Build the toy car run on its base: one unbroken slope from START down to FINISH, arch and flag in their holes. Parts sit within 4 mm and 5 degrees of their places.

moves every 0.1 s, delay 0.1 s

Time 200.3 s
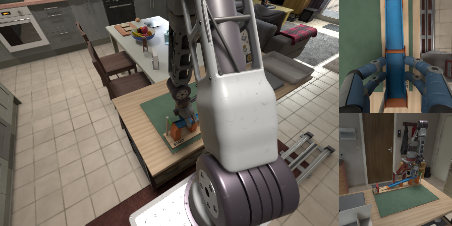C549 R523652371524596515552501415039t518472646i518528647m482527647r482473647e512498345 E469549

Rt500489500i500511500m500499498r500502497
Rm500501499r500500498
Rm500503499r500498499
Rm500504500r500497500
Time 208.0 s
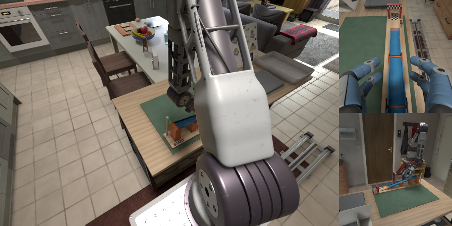C549 R546645385559571537553501415060t518462646i518538646m482538646r482462646e511506352 E469549

R499488500
hold
R500500500
R501500500
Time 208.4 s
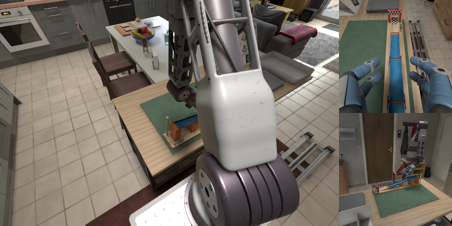C549 R546639385559572537553500415060t518462646i518538646m482538646r482462646e512501347 E469549

hold
hold
hold
hold
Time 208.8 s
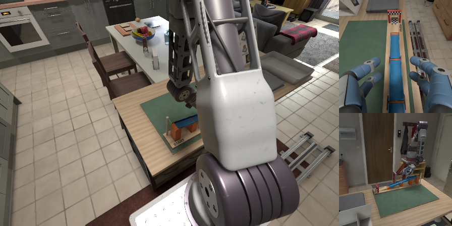C549 R546639385559571537552500415060t518462646i518538646m482538646r482462646e512501347 E469549

hold
hold
hold
hold
